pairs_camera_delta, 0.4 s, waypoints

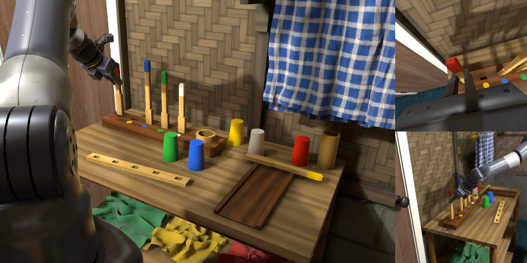R -280 -173 1133, 34 41 85, 87 21 -45, 16. Base. Camera 466, 2 -92 -40

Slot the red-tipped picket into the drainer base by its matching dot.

position x=-1 y=+21 z=+8 rotation rx=+0.1 ry=+0.0 rz=+0.1 grip=-8 | base forward=+0 left=+0 turn_left=+0.0
